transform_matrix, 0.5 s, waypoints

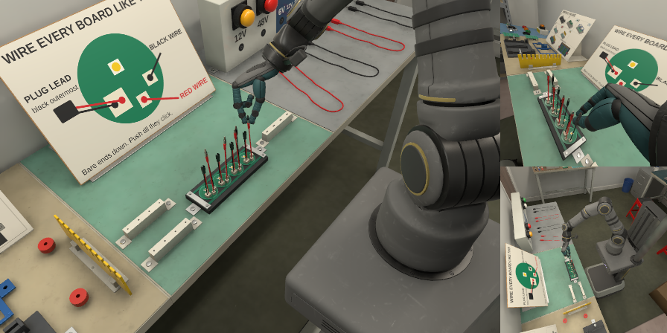R 438 -37 124, -26 39 -88, 85 53 -2, 0, tips 12 32 105, 14 45 106, 6 36 59. Base. Camera 18 404 635, 47 -49 -73, -75 -66 -4
matrix: -0.464 0.846 -0.264 0.438 0.750 0.533 0.391 -0.037 0.471 -0.016 -0.882 0.124; gripper: 0.000; thumb: 0.012 0.032 0.105; index: 0.014 0.045 0.106; middle: 0.006 0.036 0.059
base: 0.000 0.000 0.000

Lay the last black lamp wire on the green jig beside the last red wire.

matrix: -0.464 0.846 -0.263 0.438 0.750 0.534 0.391 -0.037 0.471 -0.016 -0.882 0.122; thumb: 0.014 0.036 0.104; index: 0.014 0.042 0.105
